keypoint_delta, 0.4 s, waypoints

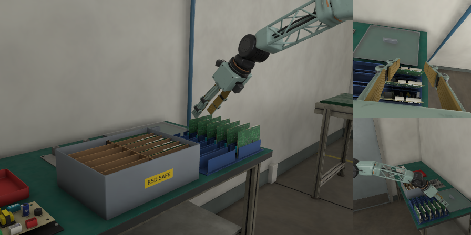R 125 285 1284, -45 78 45, 71 0 71, 87. Base. Camera 1160, 1 24 97, 100 -2 0

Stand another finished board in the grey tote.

R501500501513500512482501484 B500500500
